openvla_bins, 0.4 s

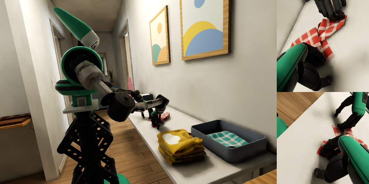R 122 237 925, 12 99 12, -29 -8 95, 38, tips 15 20 124, 21 73 125, 4 74 125, -12 74 122, -28 76 110. L 69 211 1121, 7 98 18, -86 -3 52, 38, tips 15 -20 124, 21 -73 125, 4 -73 125, -13 -74 122, -27 -75 109. Base. Camera 408, -9 -98 -16

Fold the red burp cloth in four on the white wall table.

127 129 125 128 128 128 102 128 128 128 129 128 129 128 128 128 128 128 128 128 128 128 125 128 133 130 138 131 100 128 128 128 128 128 128 128 128 129 128 128 128 128 128 128 128 128 128
